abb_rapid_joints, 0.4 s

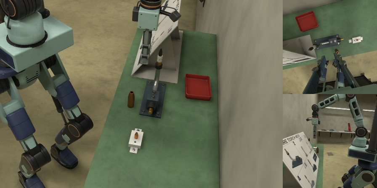R joints -7 19 17 100 -6 62 172, 470 168 210, 1 1 -100, 55 -84 0, 35. Torso joints 338. Base. Camera 983 -537 828, -43 60 -68, 76 64 8
MoveAbsJ [-7.3,18.6,16.6,100.1,-5.8,61.8,172.5], vmax, fine, tool0;
g_MoveTo 35.1;
Set_torso [337.7];
Set_base [0.0,0.0,0.0];

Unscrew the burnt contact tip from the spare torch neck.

MoveAbsJ [-40.5,20.4,-19.5,93.1,7.4,67.5,172.8], vmax, fine, tool0;
Set_base [0.1,0.1,0.0];
